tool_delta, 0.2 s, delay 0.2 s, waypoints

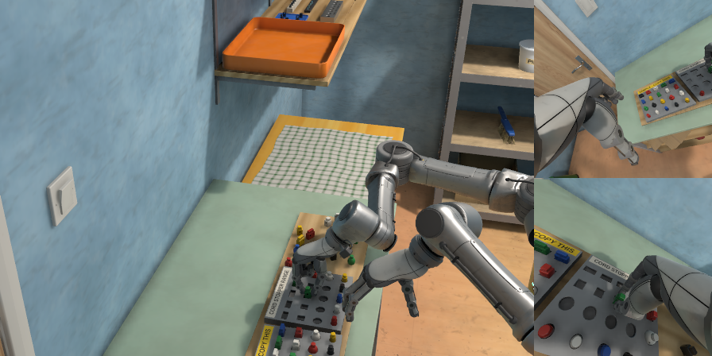R 108 1118 1374, -1 99 -12, -95 3 31, 4, tips 16 36 134, 18 63 135, 7 48 67, -11 46 60. L 224 886 1033, 0 100 0, 100 0 -2, 104, tips 9 10 133, 25 -112 135, 6 -113 135, -11 -113 131. Base. Camera 1164, 0 50 86, 100 -1 0

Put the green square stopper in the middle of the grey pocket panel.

R501500497501499501497t501512496i502489496m500500501r500499501 L500500500500500500500 B500500500
